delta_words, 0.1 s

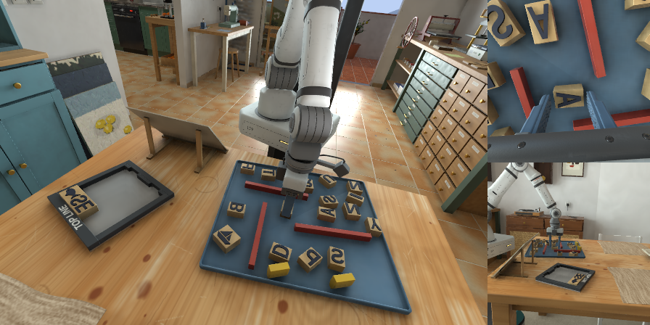R 147 422 410, 0 100 -1, -31 -1 -95, 50. Base. Camera 460, 5 59 80, 100 -8 0

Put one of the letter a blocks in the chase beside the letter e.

R down 3 B500500500
